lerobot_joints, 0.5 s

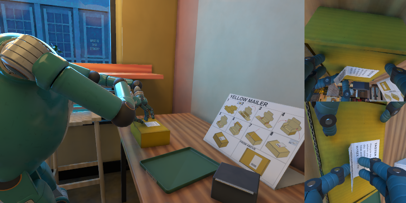R joints 61 21 -52 102 21 -105 77, 507 -29 109, 53 -11 -84, 83 -14 54, 10, tips 0 -14 145, 12 13 146, -12 13 146. L joints 73 39 -61 64 111 -66 -159, 550 46 96, -9 -64 -76, 99 -11 -3, 100, tips 0 59 146, 12 -58 147, -12 -58 147. Torso joints 473. Base. Camera 84 -851 401, 49 85 -20, 87 -50 3
{"right_j1.pos": 61.3, "right_j2.pos": 20.6, "right_j3.pos": -51.7, "right_j4.pos": 101.7, "right_j5.pos": 21.4, "right_j6.pos": -104.8, "right_j7.pos": 77.0, "right_grip.pos": 8, "right_thumb_x.pos": 0.0, "right_thumb_y.pos": -14.2, "right_thumb_z.pos": 144.6, "right_index_x.pos": 11.5, "right_index_y.pos": 13.0, "right_index_z.pos": 146.3, "right_middle_x.pos": -11.5, "right_middle_y.pos": 13.1, "right_middle_z.pos": 146.4, "left_j1.pos": 72.9, "left_j2.pos": 39.0, "left_j3.pos": -61.1, "left_j4.pos": 64.1, "left_j5.pos": 111.1, "left_j6.pos": -66.1, "left_j7.pos": -158.6, "left_grip.pos": 80, "left_thumb_x.pos": 0.0, "left_thumb_y.pos": 59.4, "left_thumb_z.pos": 145.6, "left_index_x.pos": 11.5, "left_index_y.pos": -58.2, "left_index_z.pos": 146.8, "left_middle_x.pos": -11.5, "left_middle_y.pos": -57.9, "left_middle_z.pos": 146.8, "t1.pos": 472.9, "forward.pos": 0.0, "left.pos": 0.0, "turn_left.pos": 0.0}

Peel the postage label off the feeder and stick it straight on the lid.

{"right_j1.pos": 65.3, "right_j2.pos": 17.8, "right_j3.pos": -41.1, "right_j4.pos": 86.0, "right_j5.pos": 38.9, "right_j6.pos": -106.4, "right_j7.pos": 66.9, "right_grip.pos": 40, "right_thumb_x.pos": 0.0, "right_thumb_y.pos": -39.6, "right_thumb_z.pos": 143.8, "right_index_x.pos": 11.5, "right_index_y.pos": 27.4, "right_index_z.pos": 146.3, "right_middle_x.pos": -11.5, "right_middle_y.pos": 28.1, "right_middle_z.pos": 146.4, "left_j1.pos": 72.5, "left_j2.pos": 38.8, "left_j3.pos": -61.6, "left_j4.pos": 63.9, "left_j5.pos": 110.5, "left_j6.pos": -65.6, "left_j7.pos": -158.6, "left_grip.pos": 78, "left_thumb_x.pos": 0.0, "left_thumb_y.pos": 59.3, "left_thumb_z.pos": 145.9, "left_index_x.pos": 11.5, "left_index_y.pos": -53.5, "left_index_z.pos": 148.0, "left_middle_x.pos": -11.5, "left_middle_y.pos": -58.4, "left_middle_z.pos": 146.7, "t1.pos": 472.2, "forward.pos": -0.1, "left.pos": 0.0, "turn_left.pos": 0.0}
